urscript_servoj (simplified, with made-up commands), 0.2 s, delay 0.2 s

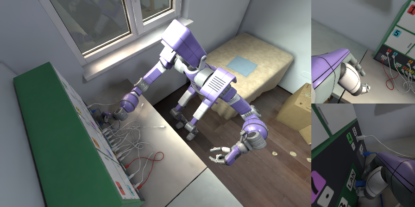R joints 85 17 -44 68 -11 -91 142, 729 -260 48, 75 -8 -66, -17 -98 -6, 13, tips 16 27 124, 15 67 125, 6 43 72, -10 40 69. L joints -4 36 66 126 95 -68 38, 359 402 163, 42 -73 -54, -86 -50 0, 12, tips 15 -27 124, 15 -66 126, 7 -43 74, -10 -40 66. Torso joints 344. Base. Camera 674 399 1006, -30 -45 -84, -76 64 -7
right: servoj([1.4751, 0.3026, -0.7602, 1.1826, -0.1967, -1.5877, 2.4822])
right: rq_move(221)
right: set_thumb([0.016, 0.027, 0.124])
right: set_index([0.015, 0.067, 0.125])
right: set_middle([0.006, 0.043, 0.072])
right: set_ring([-0.010, 0.040, 0.069])
left: servoj([-0.0659, 0.6368, 1.1587, 2.1980, 1.6574, -1.1819, 0.6551])
left: rq_move(222)
left: set_thumb([0.015, -0.027, 0.124])
left: set_index([0.015, -0.066, 0.126])
left: set_middle([0.007, -0.043, 0.074])
left: set_ring([-0.010, -0.040, 0.066])
set_torso([0.344])
set_base([0.000, 0.000, 0.0000])

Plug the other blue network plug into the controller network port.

right: servoj([1.4323, 0.3517, -0.7678, 1.2750, -0.1915, -1.5670, 2.4531])
right: rq_move(223)
right: set_thumb([0.015, 0.027, 0.124])
right: set_index([0.015, 0.065, 0.125])
right: set_middle([0.006, 0.043, 0.074])
right: set_ring([-0.010, 0.040, 0.067])
left: servoj([-0.0663, 0.6363, 1.1594, 2.1993, 1.6574, -1.1821, 0.6557])
left: rq_move(221)
left: set_thumb([0.015, -0.027, 0.125])
left: set_middle([0.007, -0.044, 0.074])
set_base([0.000, 0.000, 0.0005])
